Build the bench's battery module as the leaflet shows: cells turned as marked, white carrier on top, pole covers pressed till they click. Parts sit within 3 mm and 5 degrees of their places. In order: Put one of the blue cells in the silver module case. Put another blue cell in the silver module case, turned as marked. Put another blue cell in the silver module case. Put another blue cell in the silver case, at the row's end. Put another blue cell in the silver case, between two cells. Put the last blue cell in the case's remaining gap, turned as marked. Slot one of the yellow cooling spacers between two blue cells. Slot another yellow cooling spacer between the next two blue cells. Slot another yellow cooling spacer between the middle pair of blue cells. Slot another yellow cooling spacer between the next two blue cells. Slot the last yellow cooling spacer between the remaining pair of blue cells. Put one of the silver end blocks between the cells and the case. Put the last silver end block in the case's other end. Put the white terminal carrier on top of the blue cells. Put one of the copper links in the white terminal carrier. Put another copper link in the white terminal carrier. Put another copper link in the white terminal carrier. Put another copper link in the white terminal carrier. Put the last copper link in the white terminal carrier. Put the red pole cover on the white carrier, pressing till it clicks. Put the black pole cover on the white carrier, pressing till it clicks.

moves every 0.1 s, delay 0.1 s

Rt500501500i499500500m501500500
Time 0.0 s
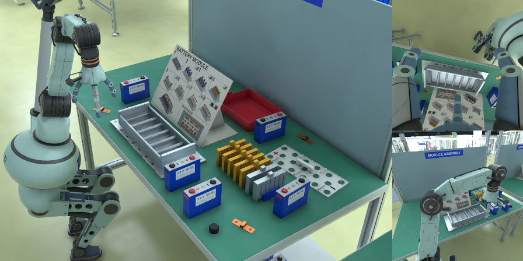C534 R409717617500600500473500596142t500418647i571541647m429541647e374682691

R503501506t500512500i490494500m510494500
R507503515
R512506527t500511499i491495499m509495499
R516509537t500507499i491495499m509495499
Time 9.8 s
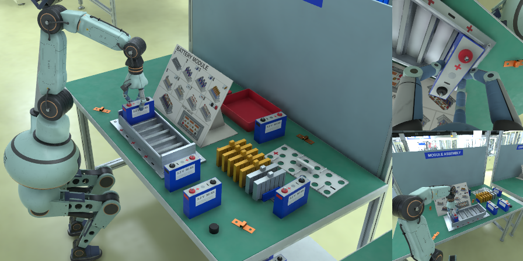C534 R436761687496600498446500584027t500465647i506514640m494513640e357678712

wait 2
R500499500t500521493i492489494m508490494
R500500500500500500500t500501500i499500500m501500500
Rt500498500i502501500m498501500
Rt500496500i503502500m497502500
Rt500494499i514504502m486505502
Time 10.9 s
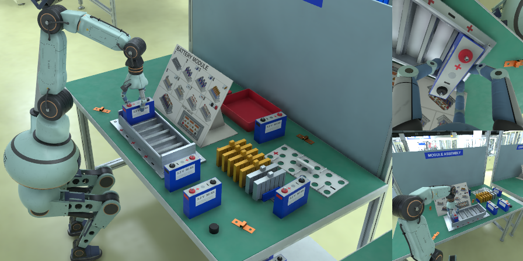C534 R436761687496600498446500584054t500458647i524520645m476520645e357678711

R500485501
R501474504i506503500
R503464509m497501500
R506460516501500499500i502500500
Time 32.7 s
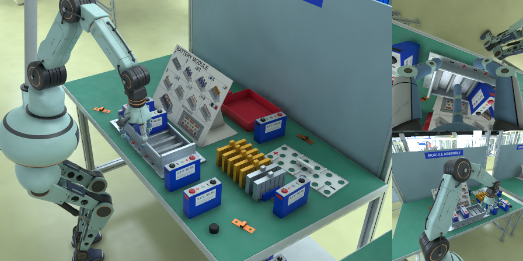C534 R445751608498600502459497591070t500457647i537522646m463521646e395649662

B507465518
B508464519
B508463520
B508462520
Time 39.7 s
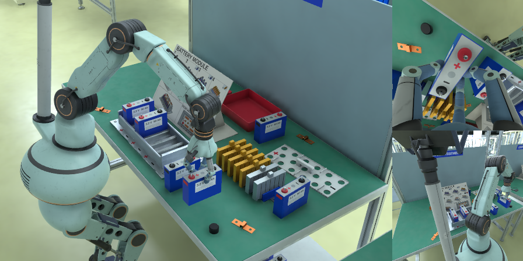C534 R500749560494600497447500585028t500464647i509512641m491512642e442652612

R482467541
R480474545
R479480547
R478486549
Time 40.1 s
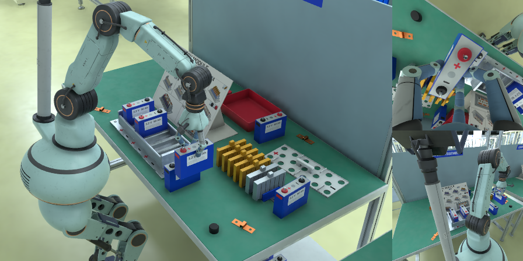C534 R493736577494600496447500585028t500464647i509512641m491512642e429642625

R479490549
R479493549
R478496550
R478499549
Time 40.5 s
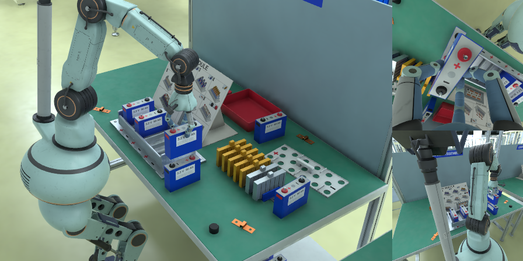C534 R484732599494600496447500585028t500464647i509512641m491512642e415637637

R478502549
R479506549
R479509549t500541479i501474492m500474492
R480513545
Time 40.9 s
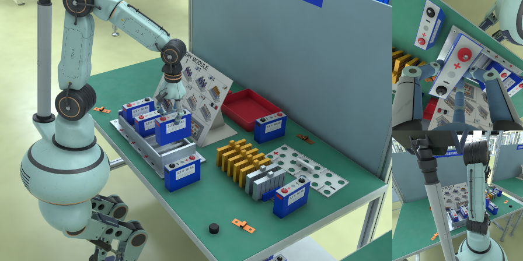C534 R474735621494600496447500585028t500464647i509512641m491512642e402634643

R482518540
R487520530
R492518518
R496513509
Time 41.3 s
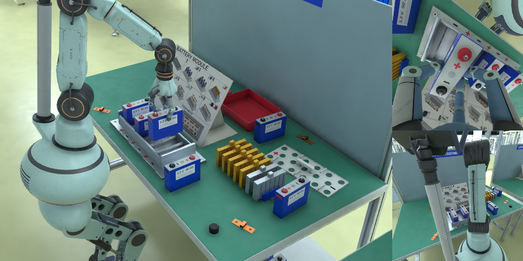C534 R467743638494600496447500584028t500464647i509512642m491512642e398633643

hold
hold
hold
hold
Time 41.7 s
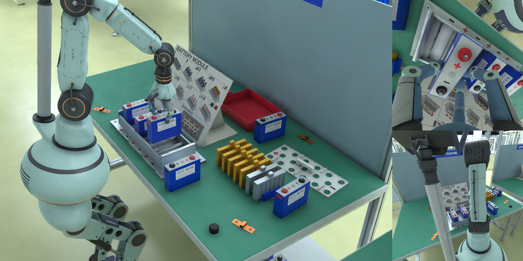C534 R466747640494600496447500585028t500464647i509512642m491512642e400634643

R499500500502500497500
R497504499504500494500
R496506498504500494500
R497507497502500496500
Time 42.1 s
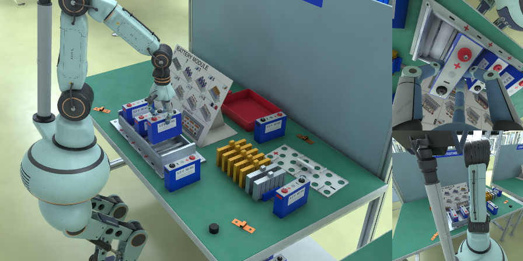C534 R466749640498600500447499585028t500464647i509512642m491512642e398633643

R496506497
R495506498
R498507500499500501500
R502508501498500503500
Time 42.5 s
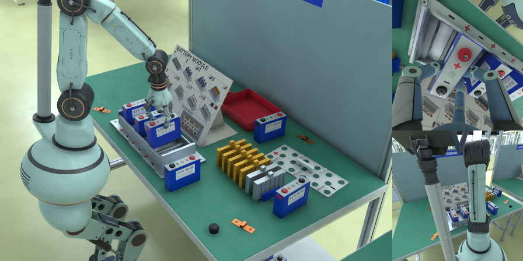C534 R464753639501600502446499584028t500464647i509512642m491512642e398633643

R505511502497500504500
R505514503496500504500
R503511503497500503500
R501506501
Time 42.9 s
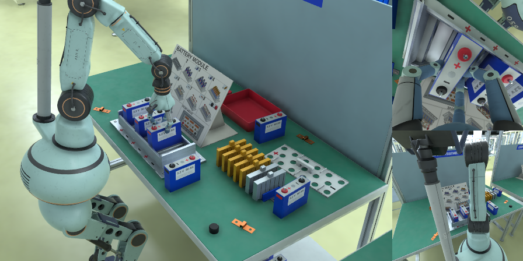C534 R466759640495600498446499584028t500464647i509512642m491512642e407635643

R500501500
hold
hold
hold
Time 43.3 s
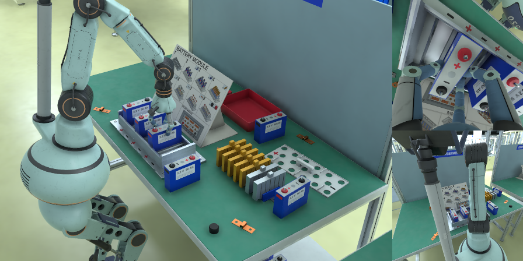C534 R466761640494600497446499584028t500464647i509512642m491512642e410636643

hold
R499498500
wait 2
R500502500t500523492i498488497m502489497
Rt500499500i499500500m501500500
Rt500498500i502501500m498501500
R499501500t500496500i504502501m496502501
Rt500495500i515505502m485505502
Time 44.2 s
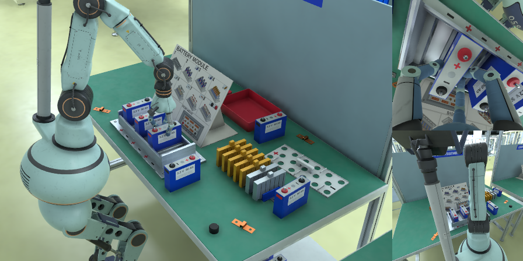C534 R466762641495600497447500584031t500462647i509513642m491513642e410636643

Rt500495500i521507504m479507504
Rt500498500i518504504m482504504
Rt500504500
R500494500t500499500i510503501m490503501
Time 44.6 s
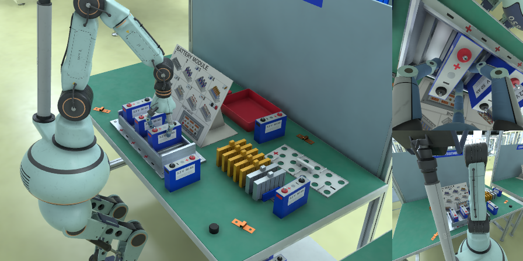C534 R466762640495600497446500584056t500457647i526519645m474519645e410636643

R500485500t500499500
R502477496m494503500
R505472489i503501500m497501500
R509475477
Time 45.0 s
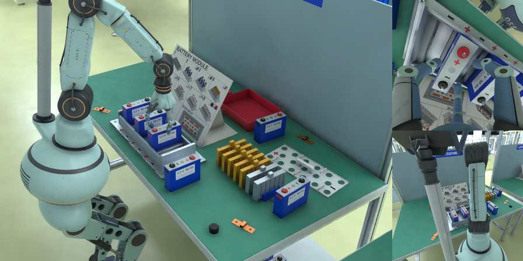C534 R466757640495600497446500584067t500457647i535521646m465521646e405634643

R514480464501499499500
R517488456
R519494450500500498500
R520500448500500498500
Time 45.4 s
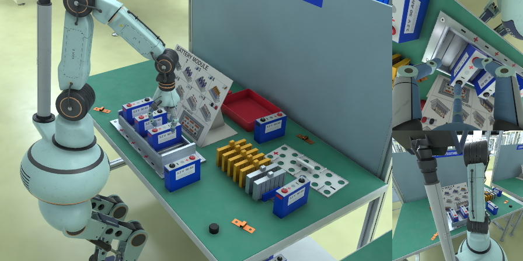C534 R471747626496600499446499584069t500457647i537521646m463521646e405634642

R520504448
R519508452499499499500
R518511454499499498500
R514512462
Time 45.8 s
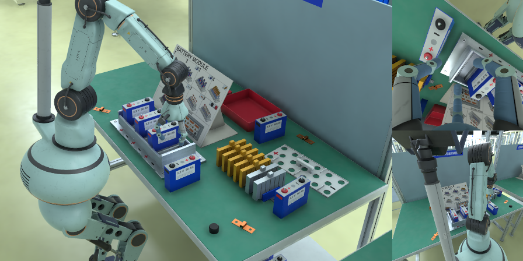C534 R479748604498600500445499584069t500457647i537521646m463521646e417637637

R509513474500500499500
R506510485
R503505494499500499500
hold
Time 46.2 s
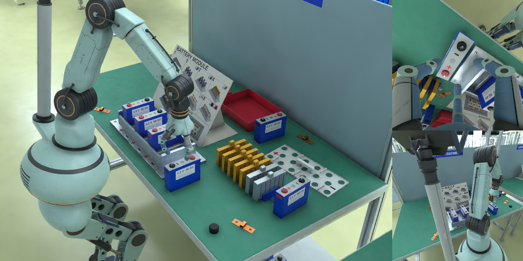C534 R483752592499600501445499584069t500457647i537521646m463521646e425640630

hold
hold
R499506500
R499512500500501500500
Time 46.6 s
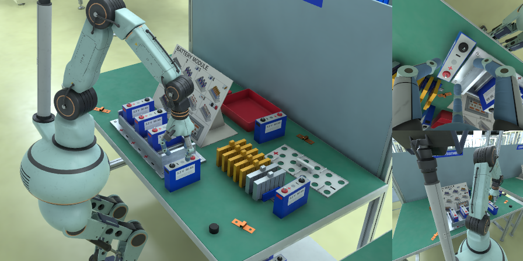C534 R484753591500600500445500584069t500457647i537521646m463521646e425640630

R500519500
R500523500t500501500i499499500m501499500
R500520500t500506499i493496499m507496499
R500513500t500501500i499500500m501500500
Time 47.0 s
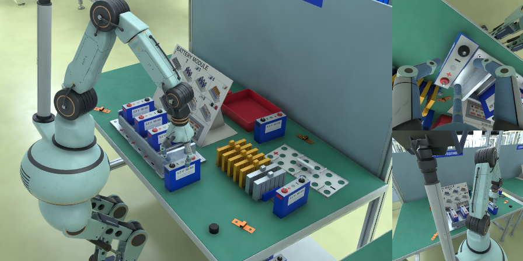C534 R484761591500600500446500584069t500457647i537521646m463521646e429642628

R499506500t500508498i491495498m509495498
Rt500499500i502501500m498501500
Ri502501501m498501501
Rt500498501i497498501m503498501
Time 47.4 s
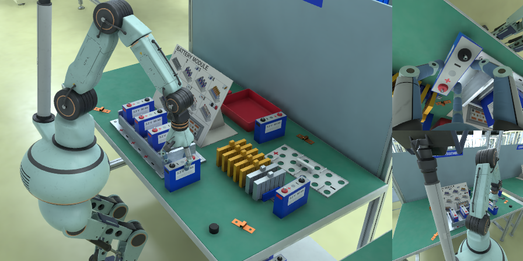C534 R484764591500600500446500584056t500462646i531518645m469518645e431643627

Ri491494501m509494501
Rt500500501i490494500m510494500
Rt500502500i499499500m501499500
Rt500511498i491495496m509495496
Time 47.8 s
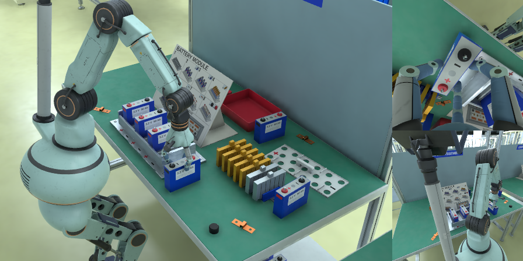C534 R484764591500600500446500584051t500460647i526515647m474515647e431643627

Rt500523493i478487488m522487488
Rt500533486i465479477m535479477
Rt500535484i469479478m531479478
Rt500537482i479479483m521479483
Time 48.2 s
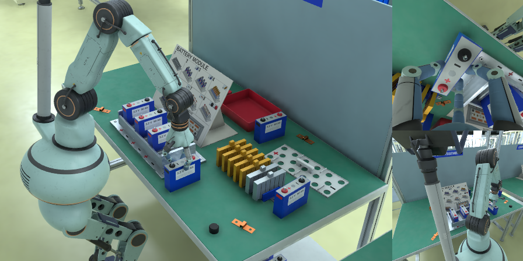C534 R484764591500600500446500584037t500465646i517514643m483514643e431643627

Rt500536483i489479489m511479489
Ri490478489m510478489
hold
Ri491477489m509477489
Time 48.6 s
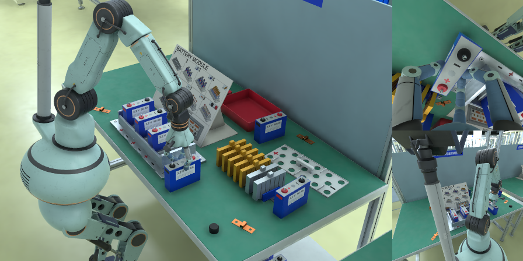C534 R484764591500600500446500584026t500465646i507512640m493513640e431643627

hold
Rt500537482i492476489m508476489
R501497500i493476489m507476489
R501491500i494475490m506475490
R500484500
R500477500i495475490m505474490
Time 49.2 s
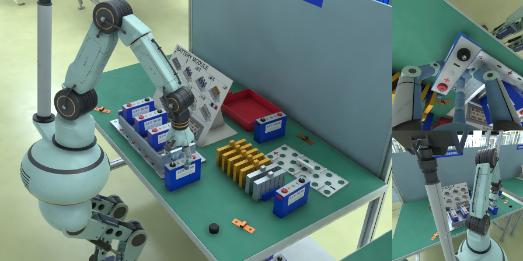C534 R484763591499600500446500584027t500464646i507512641m493512641e430643628

R500473500i496474489m504474489
R500478500
R500486500t500538481i498474490m502474490
R500493500
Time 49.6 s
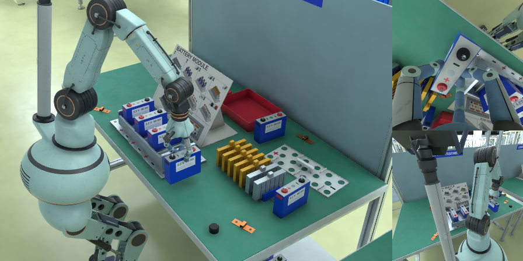C534 R484754591500600500446500584026t500463646i507511641m493511641e426640630

Ri499474491m501474491
R500497500
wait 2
B500497500
B500493500
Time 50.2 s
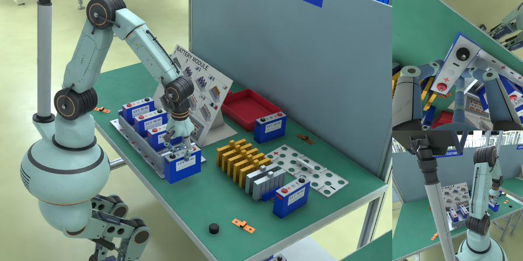C534 R484754591500600500446500584026t500463646i508511641m493511641e425640630

B500489500
B500485500
B500481500
B500479500
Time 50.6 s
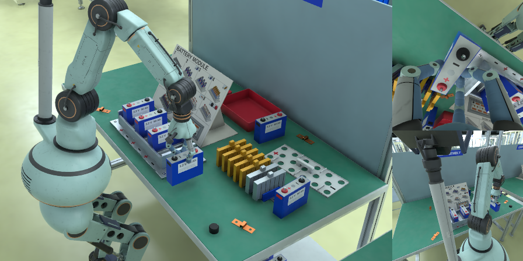C534 R486753587500600500446500584026t500463646i508511641m493511641e428640626

Rt500540480i500475491m500474491 B500476500
B500472500
B501470500
B501469500
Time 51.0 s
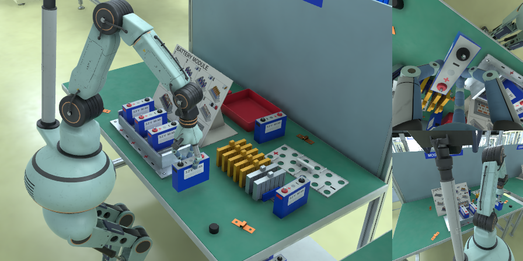C534 R491753580500600500446500584026t500463646i508511641m492511641e433640617

R500497501499500499500 B500466500
B500465501
B500463501
B500463500
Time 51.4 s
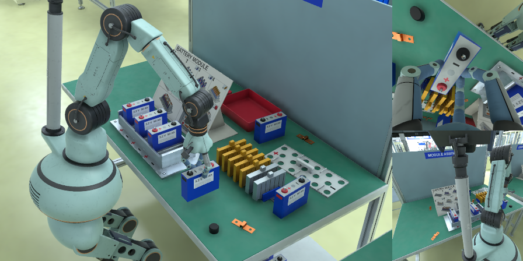C534 R500754566500600500446500584026t500463646i508511641m492511641e441640605

B500462500
B500462500
B501462500
B501463500
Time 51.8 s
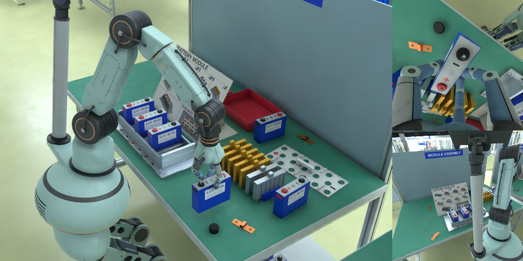C534 R509754552500600500446500584026t500463646i508511641m492511641e450640591

R500497500 B500464500
B500466500
B500467500
B500469500
